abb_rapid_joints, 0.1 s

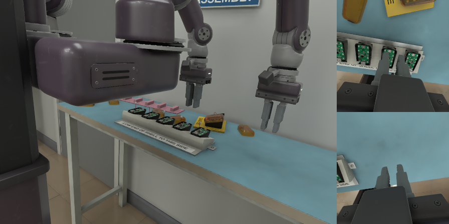R joints 26 29 32 101 0 18 -26, 372 -342 116, -1 0 -100, 1 -100 0, 18. L joints -39 35 37 76 0 32 39, 394 -84 117, 1 -1 -100, 0 -100 1, 18. Torso joints 780. Base. Camera -234 -454 302, 76 57 -30, 62 -78 8
T_ROB_R: MoveAbsJ [26.0,29.1,32.1,101.2,-0.3,17.9,-26.1], vmax, fine, tool0;
T_ROB_R: g_MoveTo 18.1;
T_ROB_L: MoveAbsJ [-39.1,34.7,37.1,75.6,0.3,31.8,38.9], vmax, fine, tool0;
T_ROB_L: g_MoveTo 18.0;
Set_torso [780.3];
Set_base [0.0,0.0,0.0];

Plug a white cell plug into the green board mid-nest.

T_ROB_R: MoveAbsJ [26.0,29.1,32.1,101.3,-0.3,17.8,-26.1], vmax, fine, tool0;
T_ROB_L: MoveAbsJ [-32.8,31.8,38.6,79.0,-0.5,30.1,33.6], vmax, fine, tool0;
Set_base [0.2,0.0,0.0];
